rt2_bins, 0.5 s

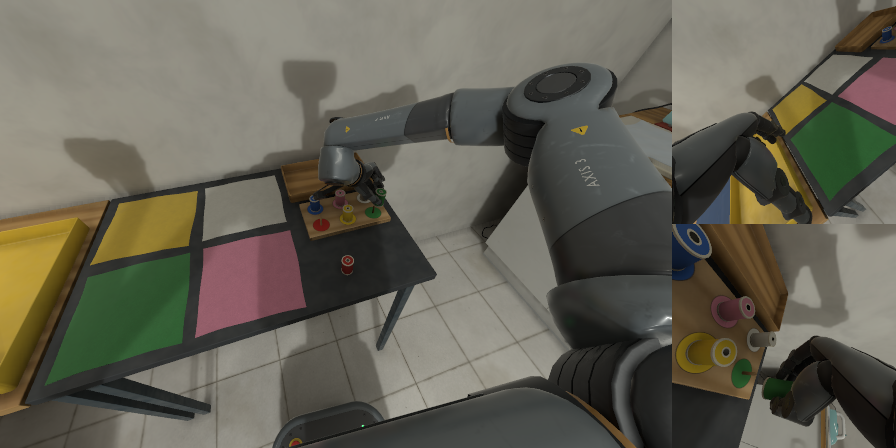R 620 -242 87, -19 -60 -77, 95 -31 0, 24, tips 16 25 123, 25 65 124, 6 66 124, -14 43 56. L 341 501 231, 0 0 -100, -100 0 0, 96, tips 17 13 122, 29 -106 123, 6 -107 125, -18 -107 121. Base. Head -12 48. Camera 127 -16 553, 65 -14 -74, -21 -98 0

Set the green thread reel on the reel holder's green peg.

0 139 129 122 111 133 150 230 128 128 128 128 128 128 128 128 128 128 128 128 128 128 128 128 128 128 0 128 128 128 128 128 128 128 128 128 128 128 128 128 128 128 128 128
